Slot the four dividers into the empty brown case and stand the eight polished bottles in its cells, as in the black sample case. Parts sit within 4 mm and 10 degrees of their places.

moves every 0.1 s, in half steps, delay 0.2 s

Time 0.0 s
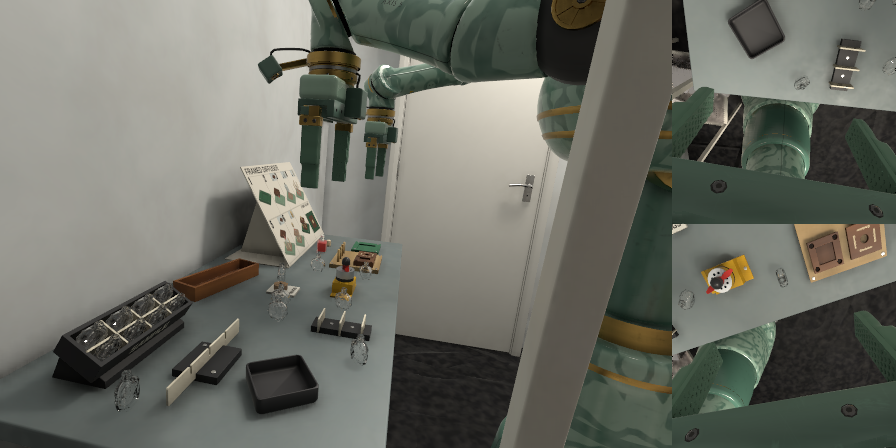C512 R527518484500600500531500595110e595440487 L498512378500600500530500595110e549473327

hold
R500502500 L500504500
R500512500e500516498 L500512500e500514500
R500526498e502532498 L500526500e502530500
R502540498e502544500 L502538498e502542500
R500548500e500548498 L502548500e500544498
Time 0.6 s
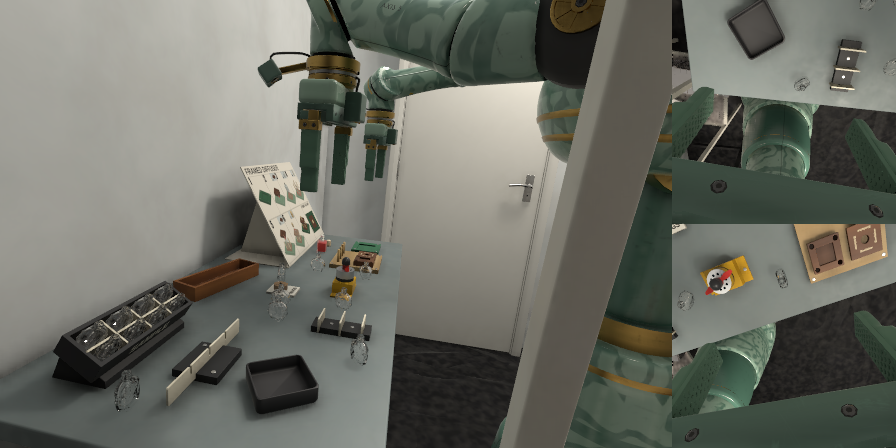C512 R527520484500600500531500595110e595441487 L498514378500600500530500595110e549473327

R500556500e498552496 L500556500e498544494
R500550498e500550496 L500550500e498544496
R502542500e502544500 L500542498e500544500
R502540500e502544502 L500540498e500544500
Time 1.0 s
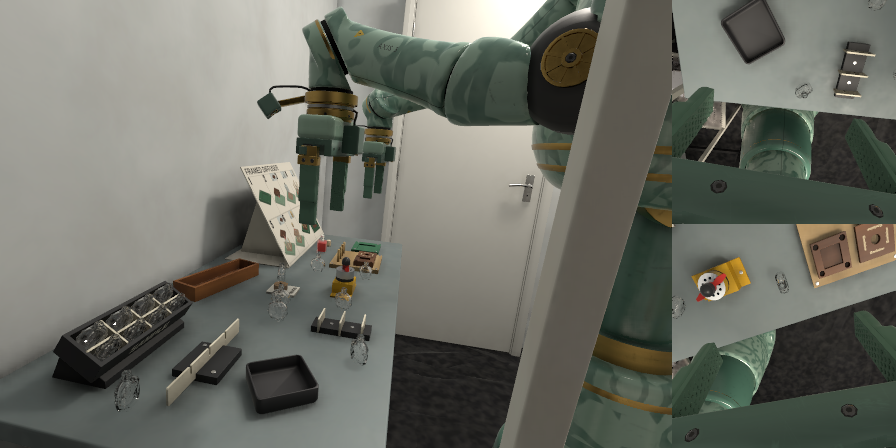C512 R527532484500600500531500595110e595453486 L498526378500600500530500595110e549485327

R500540500e500544500 L500542500e500544500
R500542500e500544500 L500542500e500544500
R500542500e500544502 L500542500e500544502
R502542500e500544502 L500542500e500544500
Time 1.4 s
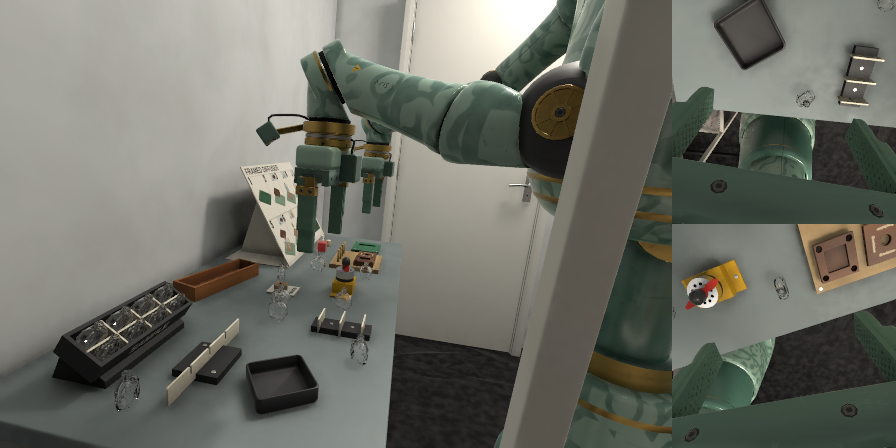C512 R527540484500600500531500595110e595460486 L498534378500600500530500595110e549492327

R502542498e500544500 L502542500e500544500
R500542498e500544500 L502540498e500544500
R500540498e500544502 L500540498e502544502
R500534500e502542504 L500536500e502544504
